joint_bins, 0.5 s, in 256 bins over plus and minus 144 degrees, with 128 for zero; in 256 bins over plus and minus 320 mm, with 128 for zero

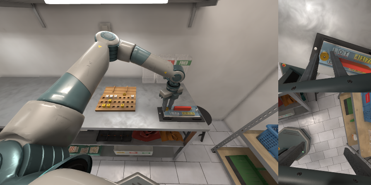R joints 31 106 -12 128 -67 97 -147, 338 -499 238, 0 0 -100, 0 -100 0, 128. L joints 106 17 -113 102 -78 69 128, 568 27 66, 0 -1 -100, 75 -66 1, 36. Torso joints 618. Base. Head 24 41. Camera 131 32 551, 69 31 -66, 41 -91 0

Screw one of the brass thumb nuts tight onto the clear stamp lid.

128 128 128 128 128 128 128 255 128 128 128 128 129 128 136 1 128 128 128 128 128 128
